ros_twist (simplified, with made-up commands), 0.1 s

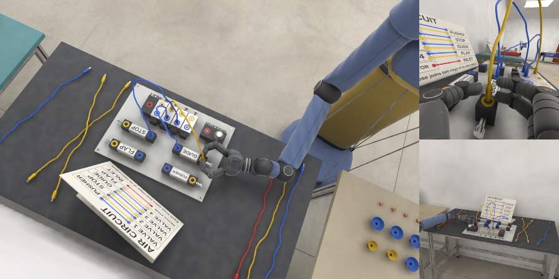R 743 -588 78, 41 -90 -11, -91 -42 2, 23, tips 0 -23 159, 15 22 160, -15 22 160. Base. Camera 1057 -478 1251, -32 -10 -94, -56 82 10

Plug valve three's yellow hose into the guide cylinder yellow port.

twist: {linear: {x: 0.001, y: -0.007, z: -0.005}, angular: {x: 0.00, y: 0.00, z: 0.00}}
gripper: {position: 0.023}
thumb: {thumb_x: 0.000, thumb_y: 0.000, thumb_z: 0.000}
index: {index_x: 0.000, index_y: 0.000, index_z: 0.000}
middle: {middle_x: 0.000, middle_y: 0.000, middle_z: 0.000}
cmd_vel: {linear: {x: 0.000, y: 0.000}, angular: {z: 0.00}}
